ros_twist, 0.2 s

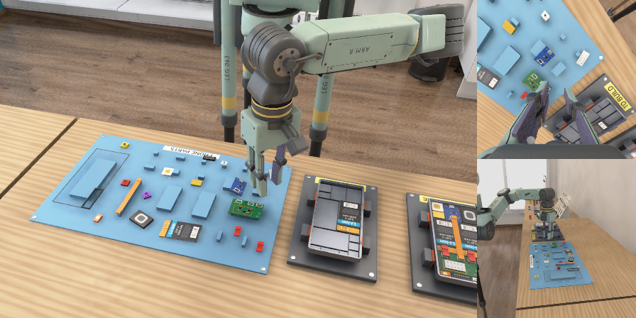R 588 73 930, 1 0 -100, -71 71 0, 28. Camera 1108 159 1433, -73 -20 -66, -26 97 0

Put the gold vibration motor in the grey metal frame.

twist: {linear: {x: -0.021, y: -0.201, z: 0.002}, angular: {x: 0.03, y: -0.02, z: -1.31}}
gripper: {position: 0.028}
